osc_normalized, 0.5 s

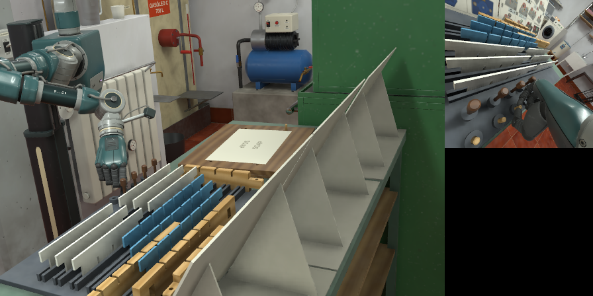R 319 -488 28, 1 0 -100, 22 -98 0, 0, tips 18 35 106, 19 55 108, 7 43 69, -10 40 61, -21 40 55. Base. Camera 723 -1660 551, -12 93 -34, 99 10 -7

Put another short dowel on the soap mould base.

[-0.001, 0.004, 0.326, 0.000, 0.000, 0.000, 0.99, 0.000, 0.000, 0.000, 0.000, 0.000, 0.000, 0.000, 0.007, -0.022, 0.001, 0.007, -0.017, -0.003, 0.011, -0.019, 0.000, 0.000, 0.000]
